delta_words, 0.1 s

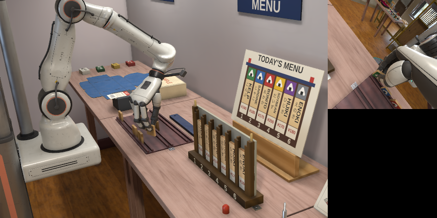R -104 620 1451, 0 100 1, -69 1 -72, 5, tips 22 53 176, 33 79 178, 9 79 178, -14 58 84, -30 57 76. Base. Camera 732, -3 36 93, 100 8 0

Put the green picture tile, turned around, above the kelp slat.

R right 10 up 11 near 6 ccw 9 close 5t502514495i499493498m499492497r499501496l500501497 B500500500
